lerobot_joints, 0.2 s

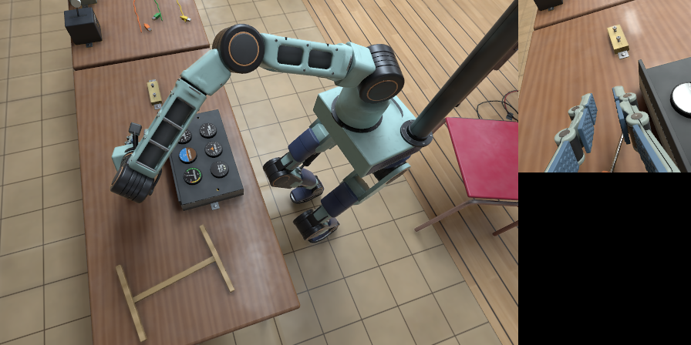R joints 22 69 45 68 89 -99 134, 615 -214 115, -15 -81 -57, -98 17 0, 24. Torso joints 283. Base. Camera 575 363 874, -25 -39 -89, -89 45 6
{"j1.pos": 21.5, "j2.pos": 69.4, "j3.pos": 44.7, "j4.pos": 67.6, "j5.pos": 89.2, "j6.pos": -99.0, "j7.pos": 134.2, "grip.pos": 17, "t1.pos": 283.4, "forward.pos": 0.0, "left.pos": 0.0, "turn_left.pos": 0.0}

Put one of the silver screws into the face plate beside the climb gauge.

{"j1.pos": 21.5, "j2.pos": 69.2, "j3.pos": 44.8, "j4.pos": 67.9, "j5.pos": 89.2, "j6.pos": -99.1, "j7.pos": 134.4, "grip.pos": 17, "t1.pos": 283.4, "forward.pos": 6.4, "left.pos": -8.8, "turn_left.pos": 0.0}
